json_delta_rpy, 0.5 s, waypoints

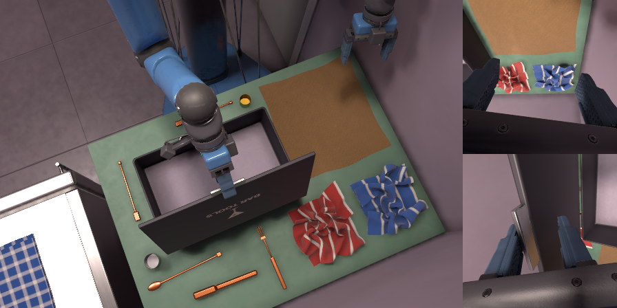R 531 -166 402, 61 1 -79, -79 -2 -61, 44. L 337 298 304, 34 -10 -94, 28 96 0, 94. Base. Camera 674 -210 1339, -21 8 -97, 37 93 0

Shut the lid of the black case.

{"right": {"position": {"x": -60.5, "y": -1.1, "z": -22.5}, "rotation": {"roll": 0.4, "pitch": -5.1, "yaw": -0.1}}, "left": {"position": {"x": 0.2, "y": 0.0, "z": 0.0}}, "base": {"forward": 0.2, "left": 0.1, "turn_left": 0.0}}
